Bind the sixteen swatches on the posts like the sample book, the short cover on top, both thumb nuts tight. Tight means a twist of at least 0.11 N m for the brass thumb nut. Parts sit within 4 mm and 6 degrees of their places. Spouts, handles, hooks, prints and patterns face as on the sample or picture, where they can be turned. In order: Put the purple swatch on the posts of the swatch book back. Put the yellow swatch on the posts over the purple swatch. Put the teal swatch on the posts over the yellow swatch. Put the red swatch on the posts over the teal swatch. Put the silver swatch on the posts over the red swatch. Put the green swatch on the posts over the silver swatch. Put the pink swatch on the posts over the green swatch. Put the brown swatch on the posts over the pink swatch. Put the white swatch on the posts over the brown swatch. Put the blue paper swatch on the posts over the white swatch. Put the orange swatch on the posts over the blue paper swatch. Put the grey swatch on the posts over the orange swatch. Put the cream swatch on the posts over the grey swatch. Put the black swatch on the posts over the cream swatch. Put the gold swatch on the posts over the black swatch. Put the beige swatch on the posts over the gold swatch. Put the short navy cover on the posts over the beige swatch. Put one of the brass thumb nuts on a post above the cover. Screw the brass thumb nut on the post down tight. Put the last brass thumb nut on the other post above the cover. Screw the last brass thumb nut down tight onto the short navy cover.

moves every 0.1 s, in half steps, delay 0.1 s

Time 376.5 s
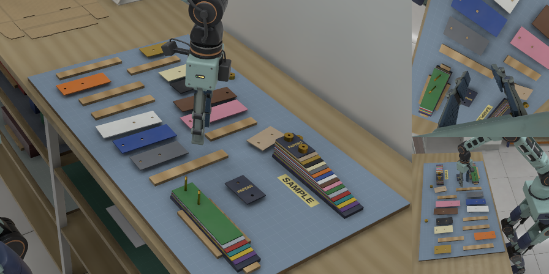C537 R513696528500600500514500599055e445571535

R504506602500442500500
R504512602502442501500
R503522595502446501500
R504530586501452498500
R503532565501462498500
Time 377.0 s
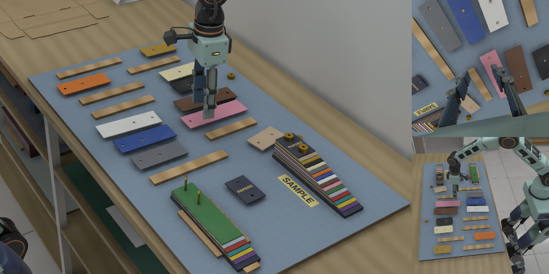C537 R514700555500600500461500592055e445576543

R502528542503476499500
R501518519502488501500
R501508507
hold
hold
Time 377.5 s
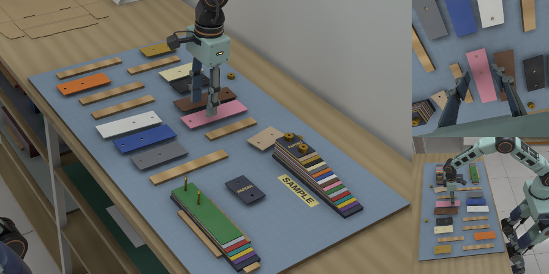C537 R515705563500600501446499584055e448581546

hold
R501502498
R501508498501500498500
R500516500
R500524500
R500528500
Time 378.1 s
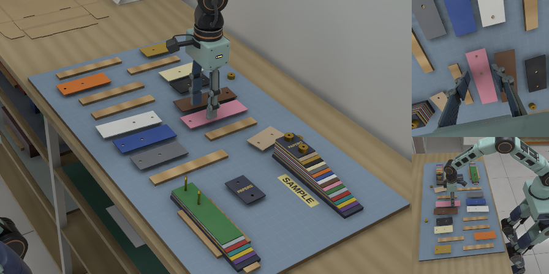C537 R515708563501600501446499584055e448582546

R500526500
R500518500
R500510500
hold
hold
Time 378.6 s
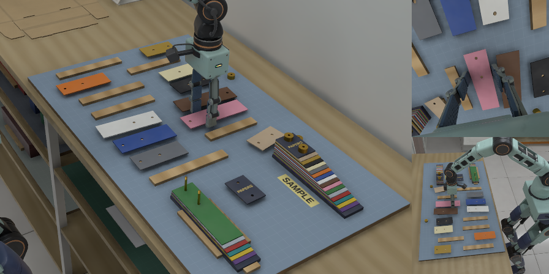C537 R515713563501600501446499584055e450585547

R500500500500500500491
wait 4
R500500500500500500496
hold
hold
R500492500
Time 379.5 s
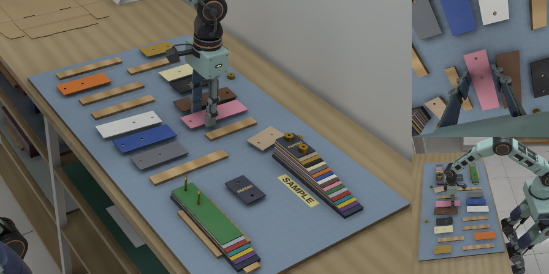C537 R515713563501600501446499584049e450585547

R498482499
R499460497500502500500
R500440491500506500500
R498436474500516500500
R498442453499526502500
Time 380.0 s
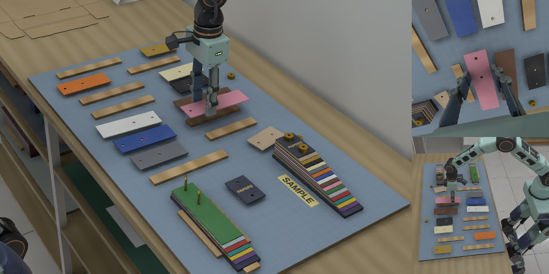C537 R514703562501600501449499586049e447580545

R498462428499540502500
R498484410500550500500
R496496402500556500500
R495500400499556502500
R495500400500558500500e503494481
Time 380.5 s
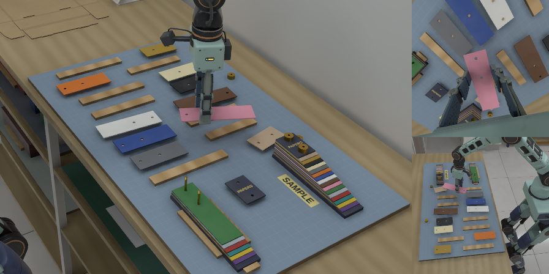C537 R513696539501600501491499600049e444572538

R496500398500558500500
R495500400498558499500
R497500401497558501500
R497500401500558500500
R497500401500556500500
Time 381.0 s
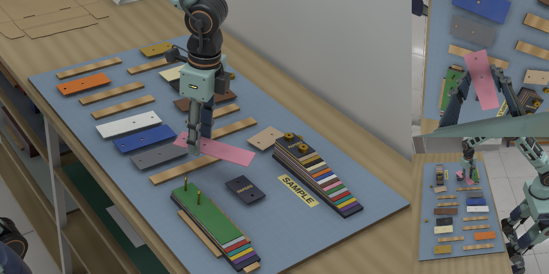C537 R512696511501600501545499589049e445571532

R496500402500554500500
R496500410498550499500
R498504428498540499500
R498508449500530500500
R499514472500516500500
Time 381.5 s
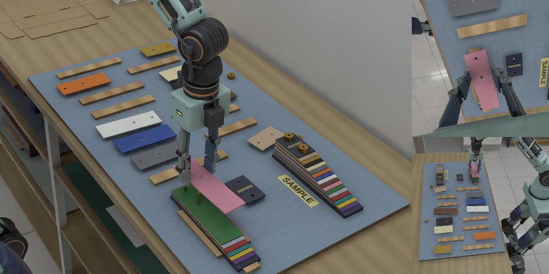C537 R511696488501600500580499560049e450573524

R499516488498506499500
R499512497
R499508502500500500500
hold
hold
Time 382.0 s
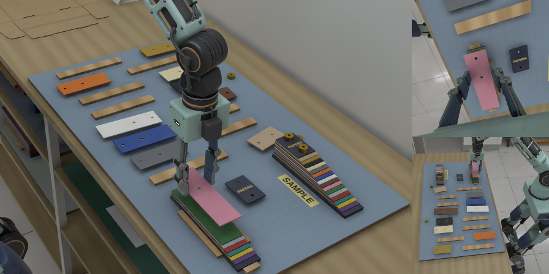C537 R511700485502600500583499556049e452575522

hold
R500500500
R500504500
R500508500
R500510500
R500510500
R500510500
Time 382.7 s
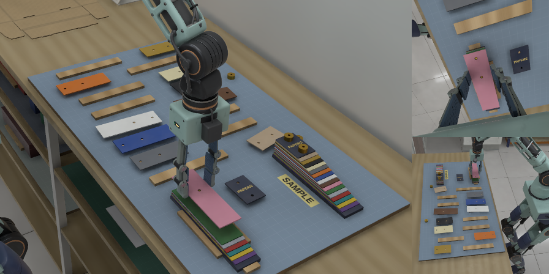C537 R511701485501600500583499556049e453575522

R500510500
R500510500
R500510500
R500510500
R500510500
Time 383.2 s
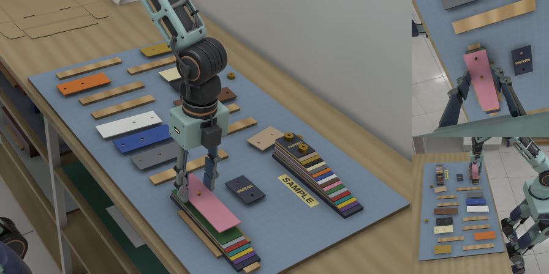C537 R511704485502600500583499556049e454577522

R500510500
R500510500
R500510500
R500510500
R500510500
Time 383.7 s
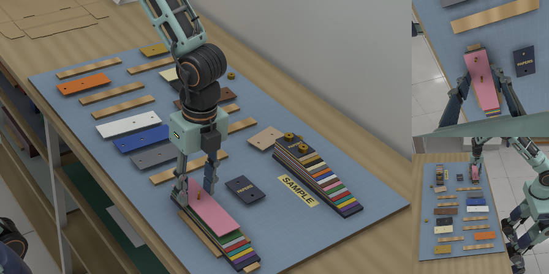C537 R511707485502600500583499556049e455578522

R500508500
hold
hold
hold
R500500500500500500510
R500500500500500500506
